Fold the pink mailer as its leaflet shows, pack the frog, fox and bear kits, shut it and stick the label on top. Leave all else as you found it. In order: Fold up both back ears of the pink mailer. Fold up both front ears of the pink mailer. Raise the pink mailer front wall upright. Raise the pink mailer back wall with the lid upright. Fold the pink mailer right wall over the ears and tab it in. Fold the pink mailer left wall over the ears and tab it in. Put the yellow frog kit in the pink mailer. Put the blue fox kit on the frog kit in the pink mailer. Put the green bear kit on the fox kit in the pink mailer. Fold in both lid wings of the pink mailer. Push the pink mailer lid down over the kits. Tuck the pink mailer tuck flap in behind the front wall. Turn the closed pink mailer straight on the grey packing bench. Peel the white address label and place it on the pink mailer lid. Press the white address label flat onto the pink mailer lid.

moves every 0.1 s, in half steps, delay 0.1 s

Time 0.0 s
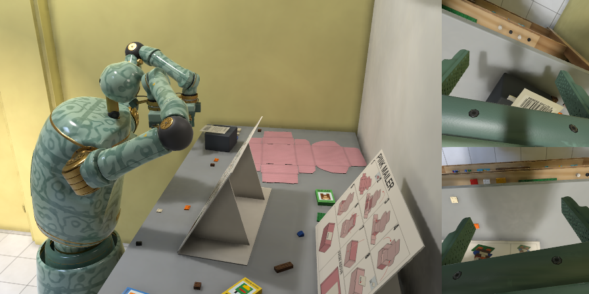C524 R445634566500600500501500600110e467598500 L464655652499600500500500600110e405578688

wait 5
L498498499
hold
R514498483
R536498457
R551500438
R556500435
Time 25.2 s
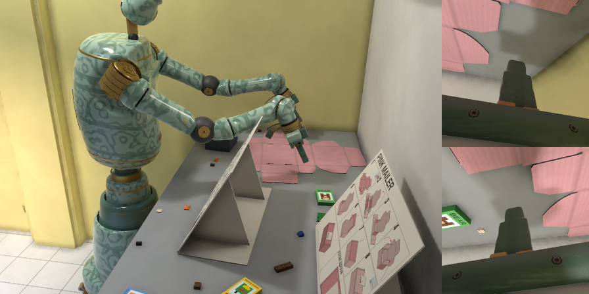C524 R574658584543590490512505599000e480623574 L583658683554584500507495600000e482617697

R497496500 L498494499
hold
R494500498 L496498499 B502501500
R485498496500502500500 L488496495 B506501500
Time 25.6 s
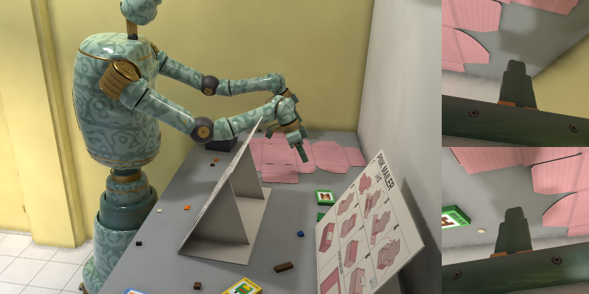C524 R573658584543590490512505599000e480623574 L583658683555584500507495600000e482617697

R481498495 L482498493 B509502501
R481500492 L479502491 B511503501
R476500491 L478500492 B511503501
R478498492 L478500495 B510503501
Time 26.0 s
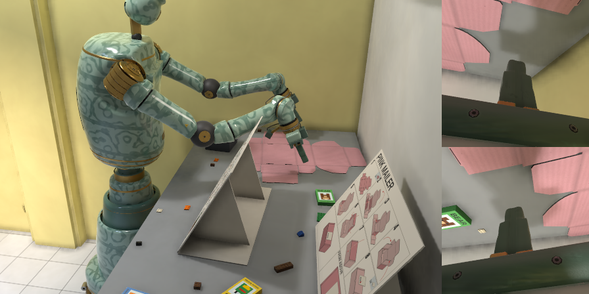C524 R573658584543590490513505599000e480627575 L583658682555584500507495600000e483621699

R484500494 L484500494 B508502501
R490498497
hold
L496496499
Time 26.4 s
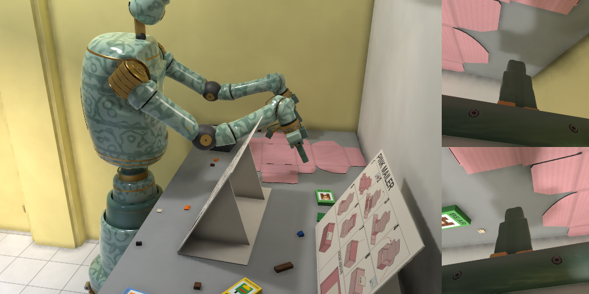C524 R573658584543590490512505599000e481631575 L584658683555584500506496600000e484624700

hold
hold
hold
hold
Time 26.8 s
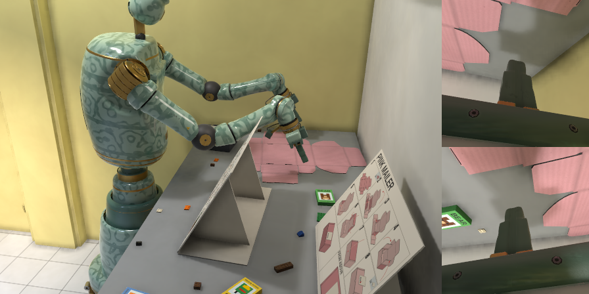C524 R573658584543590490512505599000e481631575 L583658683555584500507496600000e484624700

R500504500 L499504502
R511530506502502504500 L505536507501502506500
R518556510501502508500 L512570510500504510500
R515560510 L512578507501504508500
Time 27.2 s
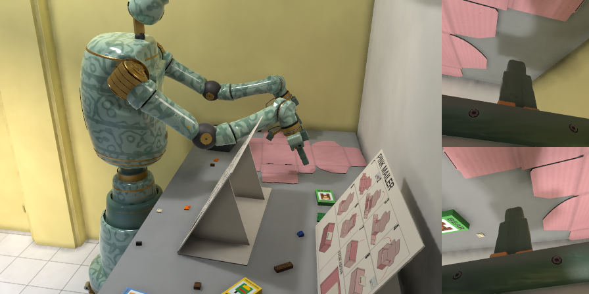C524 R575662585541591491513504599000e482630575 L584663684552585500508495600000e484623700

R508550506 L507570504501502506500
R500536503500500500500 L503548500
R497526500 L500530500
L498516499
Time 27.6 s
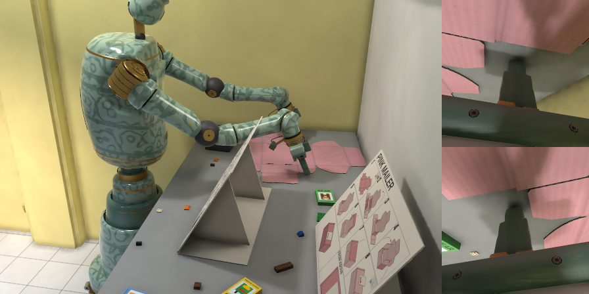C524 R576672586539591490513505599000e484627576 L585676685549587499509496599000e487619697

R502506501
hold
hold
R503504513 L497514495
R504504524 L495512491
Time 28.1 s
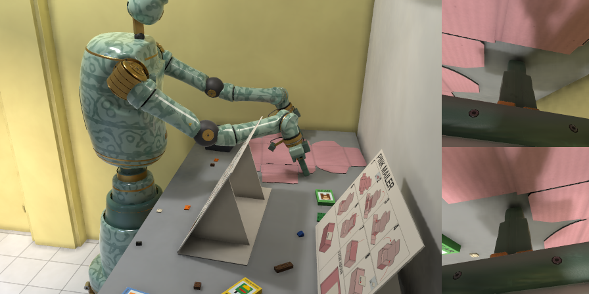C524 R576673586540591490513505599000e484627576 L585676685550587499509496599000e487619697

R505502535 L491510485
R505502535 L490508481
R505502535 L490504481
R505502532 L490502481
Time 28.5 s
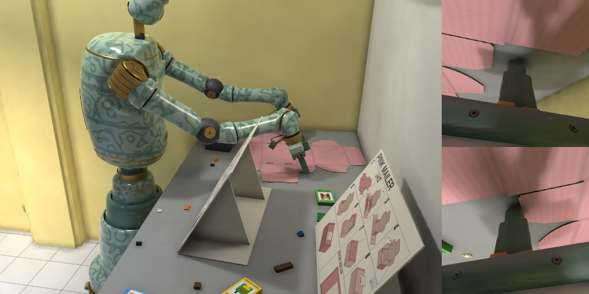C524 R577673591539591489513506599000e485626579 L585675684550586500509495599000e486621697

R502502523 L493502486
R501500514506500499500
R501494514518494497500
R503486513531486497500
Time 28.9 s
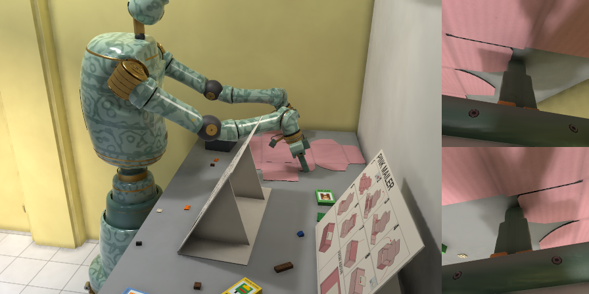C524 R577673593539591489514506599000e485624581 L584675682550587501509494599000e486622696

R503478513538484495500
R502476517538484495500
R503472528531486497500 L498502493
R504468542524490496500 L498502496
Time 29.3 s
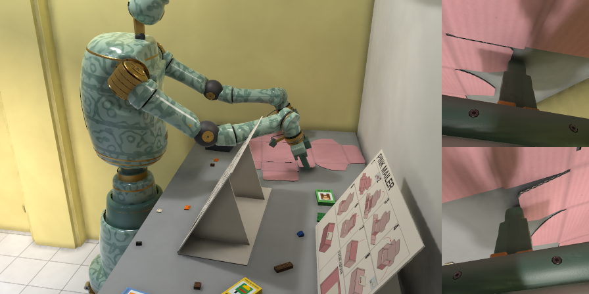C524 R578669595541590514504483598000e483628576 L584675682550587501509494599000e486622697

R507464560521492497500 L498500499
R507468573520492498500 L500500500
R506482580513494500500
R508488572507496501500
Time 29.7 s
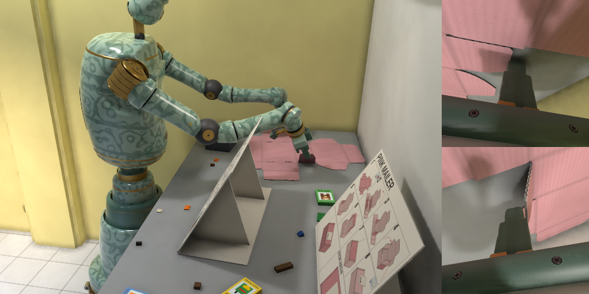C524 R579662605542586529497469595000e485626578 L583676683549587500509495599000e486622697

R506502568
R506522559501500498500
R503540549
R502548535
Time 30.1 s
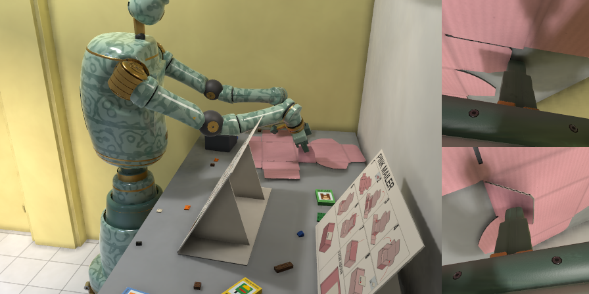C524 R581663619541585532496466594000e487621585 L584676683549587500509495599000e486622697

R502538517
R499526504
R498514499
hold
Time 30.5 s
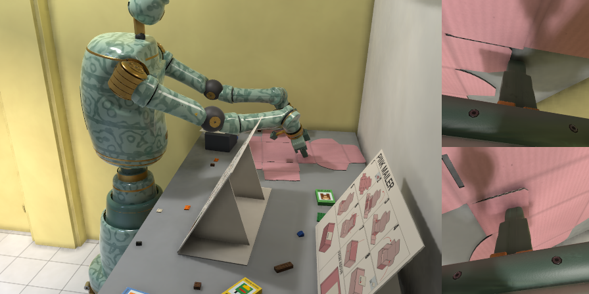C524 R581670624542585533496466594000e488618587 L584676683549587499509496599000e486622697

hold
hold
L494502501500496500500
L490502502500492500500
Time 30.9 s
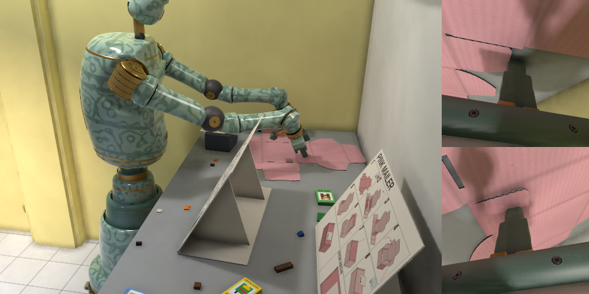C524 R581670624542585533496466594000e488618587 L583675683549587500509496600000e486622697

L489504494
L494504485
L497504482
L497502485496502502500
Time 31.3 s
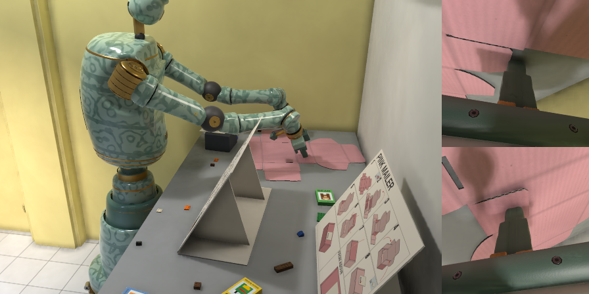C524 R581670624542585533496466594000e488618587 L582675683550587502505494600000e484624697

L499498486485508503500
L502492488473516504500
L503486490469518503500
L502486491467518502500
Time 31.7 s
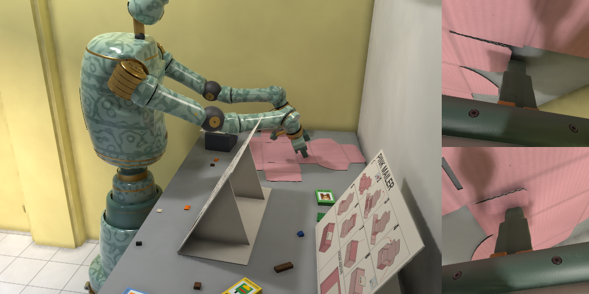C524 R581670623542585532496466594000e488618587 L582675682548587489512506599000e484624699

L503486490467518502500
L503486487470518501500
L502478476476514501500
L499470463483510502500
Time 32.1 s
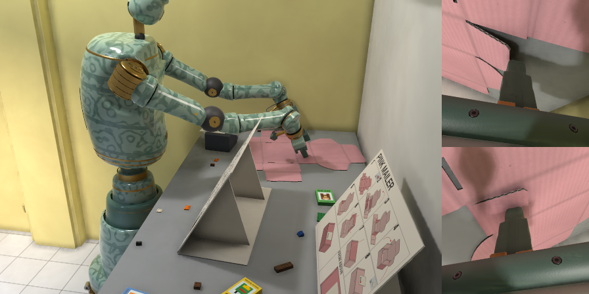C524 R581670623542585532496466594000e488618587 L582672681543583465523527593000e486620702

L498468449
L496472439496502499500
L493484430
L493500427
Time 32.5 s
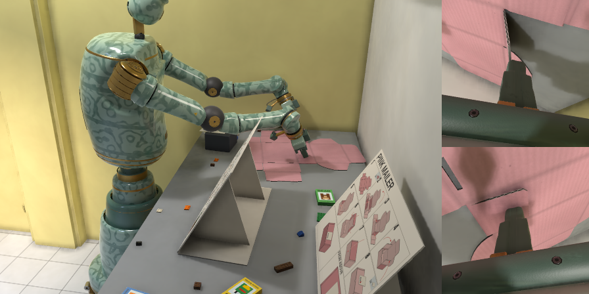C524 R581670623543585532496467594000e488618587 L582663672543580459526532591000e487620701

L498506431
L496510439499500502500
L495526447
L497540456
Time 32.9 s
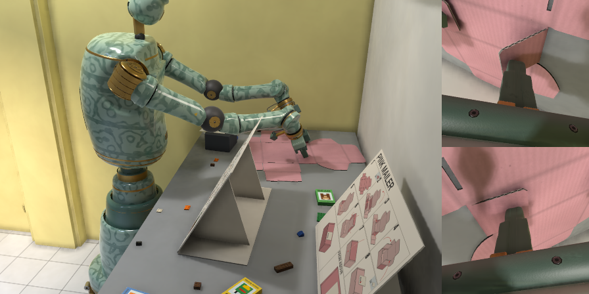C524 R581670623542585532496466594000e488618587 L580665658542581459525533591000e486621694

L499542470
L500534487
L500520497
hold
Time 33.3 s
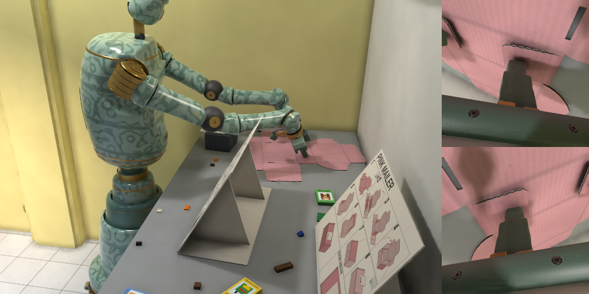C524 R581670623542585532496466594000e488618587 L580673652542581459526533591000e486620689

hold
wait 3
R498510506e506494487
Re508492478
Re508492478
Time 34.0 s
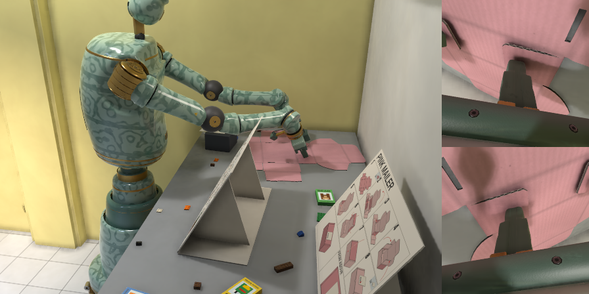C524 R581670623542585532496466594000e489618586 L580673653542581459526533591000e486621689

R497510503502498501500e507492482
Re507492482
Re507490485
R497496497500496503500 L499490504
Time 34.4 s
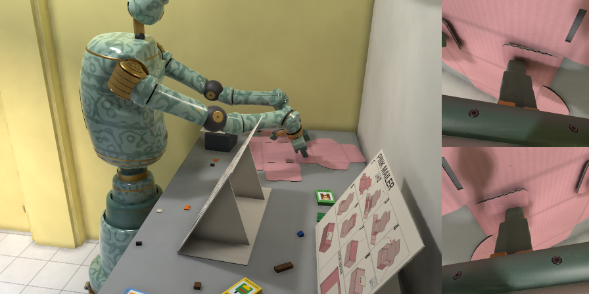C524 R581670623542585533495466594000e490616582 L580673653542581459526533591000e486621689

R500466484500490503500e507488469 L497462516500498500500
R502442463500490500500 L498442534500496500500
R497442441 L497448554
R495462431497500500500 L501466565503496500500
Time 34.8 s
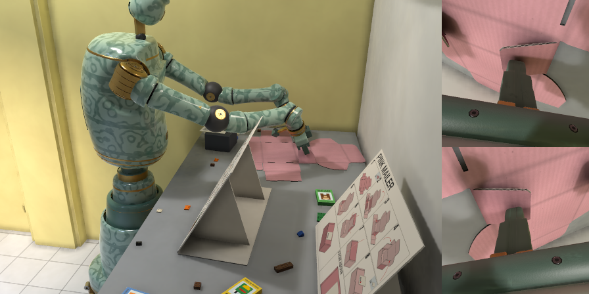C524 R582664620540585535491466594000e492614575 L580667656543581460524533591000e485623692

R494486438489504501500 L502488561511492499500
R495500449477508502500 L501500552521488499500
R494504454472512503500 L499504546527486499500
R482502459471512504500 L481506542527486502500
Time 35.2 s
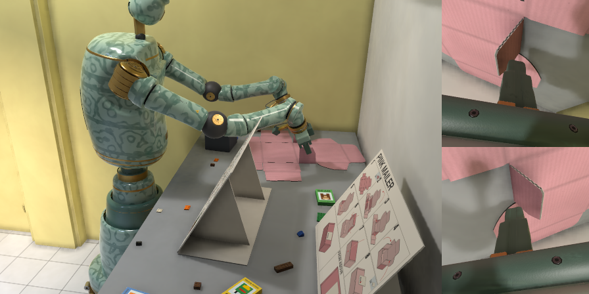C524 R581660607540588526494474596000e491616566 L580663669545584469519525595000e484624698

R456506466475510508500 L448510538522488511500e472534521
R426510473481508513500 L419514532516492516500e461546525
R403514480488504518500 L403516529513496519500e452552517
R393514482491502521500e469534453 L396516528512498520500e450550511
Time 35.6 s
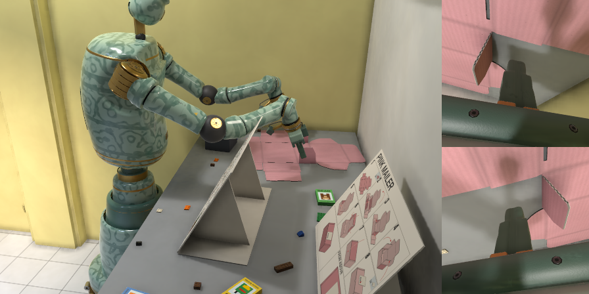C524 R572661599536593507502492600000e488619561 L571665677542590487510510599000e479630702

R392516483492502522500e469528456 L396518526512496520500
R389516484492504522500e469524459 L395518527513496521500
R388516485491502524500 L395518527513496521500
R395520486492502522500 L402522525512496520500
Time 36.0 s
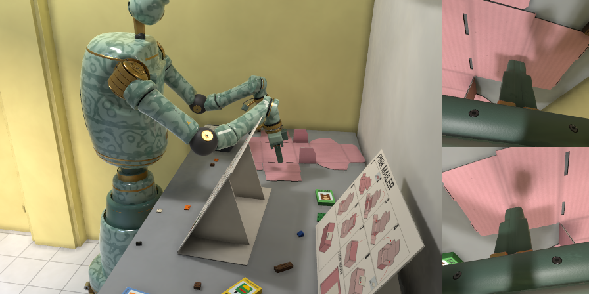C524 R549664595523597500505499600000e481626551 L549668683530595497507502600000e468641703

R412530490493502518500 L419532519509498518500
R439536496494502513500 L447538511507498514500
R467538499 L473538504
R492528501 L493528499500500503500
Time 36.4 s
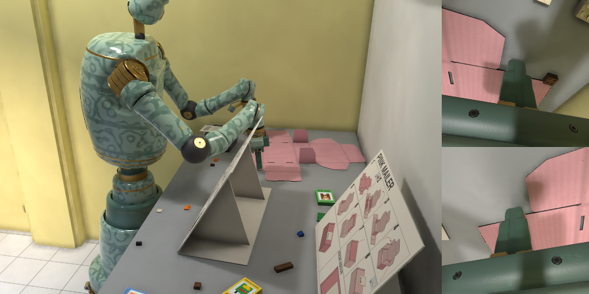C524 R531670593511599494506505600000e476629545 L532674688519598504505495600000e458648702

R499514502
hold
hold
R498502509499500494500 L498510493
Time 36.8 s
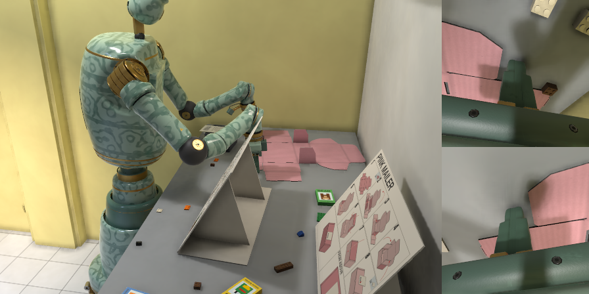C524 R530674593510599494507505600000e474631545 L532676688519598504504495600000e457648703

R496500517500500487500 L499508486
R497500526 L498504477
R500500526 L496504473
R502502517 L498502483
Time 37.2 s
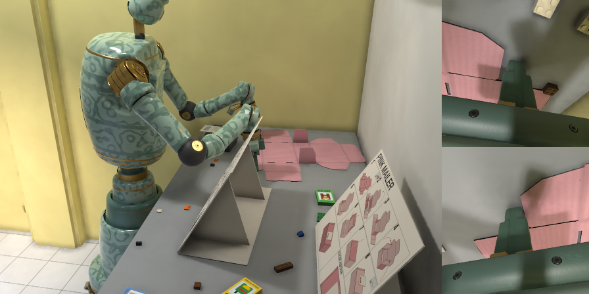C524 R529674596515599493507506600000e474632546 L531676687518598505504494600000e457648701

R500500510503498500500
R500496510514498499500 L499502486
R499490507525496498500
R499486507530494499500
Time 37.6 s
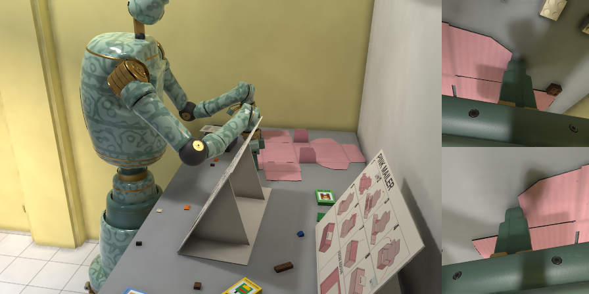C524 R530674597516599496506503600000e473632546 L531675686518598506504493600000e457648701

R500484510530494499500
R498484512533496498500
R499484514533496498500
R500478526527496499500 L499502492
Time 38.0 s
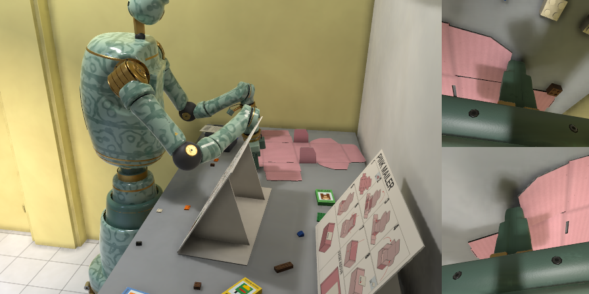C524 R530671597517597516503483599000e469633540 L531675686518598506504493600000e457648701

R500468541521496499500e501508511 L499502494
R500464560518496500500 L501502498
R500470572516496500500 L501500498
R502480579513498500500 L501500496
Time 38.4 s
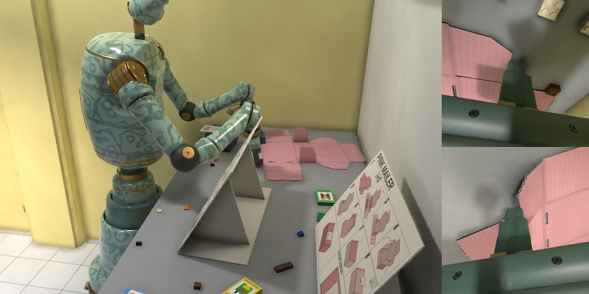C524 R530664603517594531501469595000e469633540 L531676687518598506504493600000e457648701

R505484572
R503502565503500500500
R503522562
R502540548
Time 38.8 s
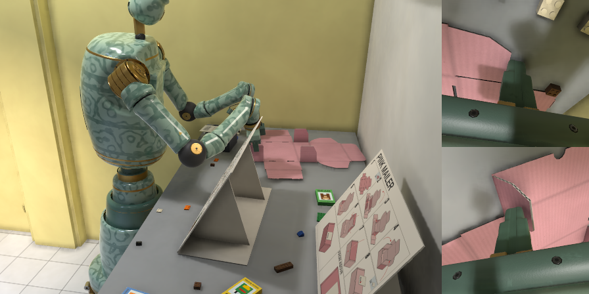C524 R531662619517592536500464593000e473634550 L531676686518598505505495600000e457649701

R500548534
R499542517
R499528504
hold
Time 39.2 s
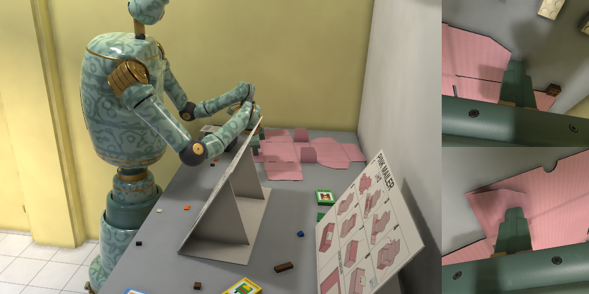C524 R532671626517592536500463593000e472637557 L531676686518598504505495600000e457649701

R498510499
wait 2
L502502504
L503502505500498500500
L503504497
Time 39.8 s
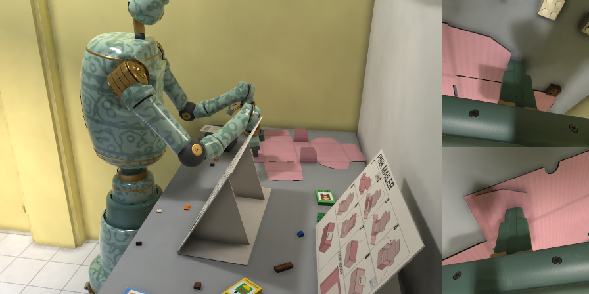C524 R532671627517591537500463593000e472638557 L531676686518598504505495600000e457648701

L501504486
L501504483
L502502488497502500500
L502498488483504502500
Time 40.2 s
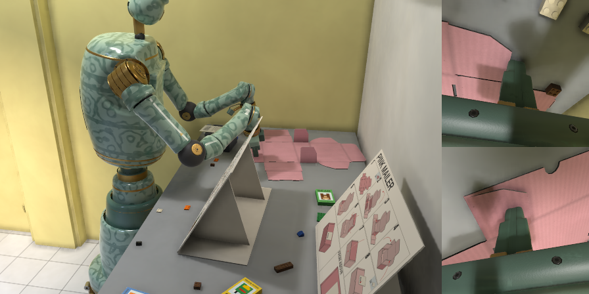C524 R532671627517592536500463593000e472638557 L532676686518598506503494600000e457648701

L502490488470506501500
L500486490463506501500
L500488490463506501500
L500488490463508501500
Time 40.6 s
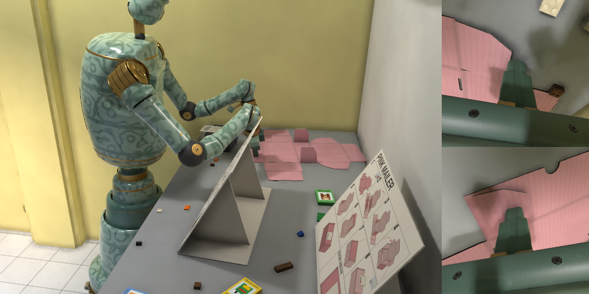C524 R532671626517592536500463593000e472638556 L532674685517598489506510599000e457648702

L500486487466508500500
L499478476473506501500
L499472463482504500500
L499468448
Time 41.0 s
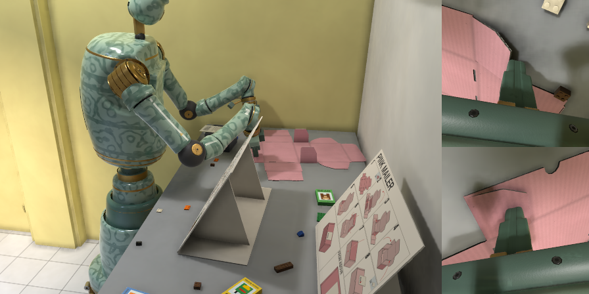C524 R532671626517592536500464593000e472638556 L532671684515593466510532594000e458648704

L498470436494502501500
L496480427
L497492425
L498496433497500500500e502502460
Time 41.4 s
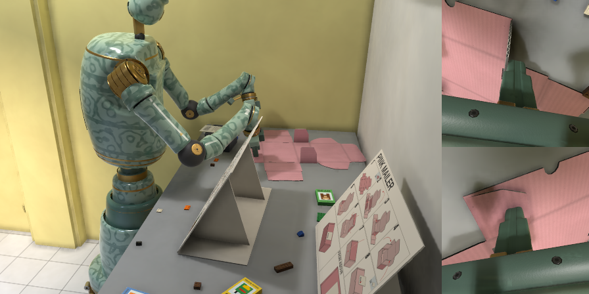C524 R531671626517592536500463593000e472638557 L531664673515592463511536593000e460647701

L497508441
L499528448
L500540456
L499542473
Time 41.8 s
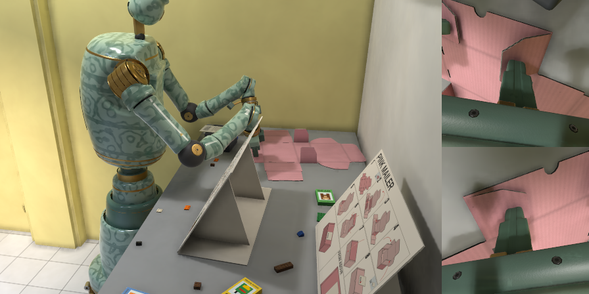C524 R531671626517592536500463593000e472638557 L531666660514591462511537592000e459648693

L500536487
L500522497
hold
hold
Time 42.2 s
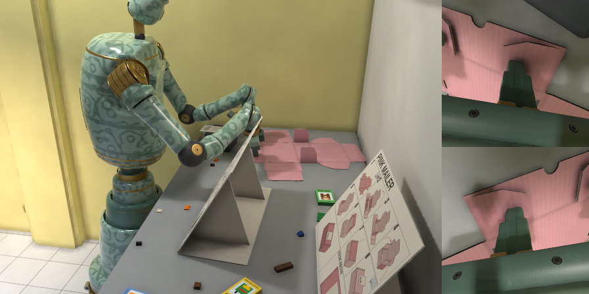C524 R531671626517592536500463593000e472638557 L531673656515591461511537592000e457649691

hold
hold
R495506509500504500500 L500504510500504500500
R490504518500508500500 L500504518500510500500
R487504525500512500500 L500504526502512501500
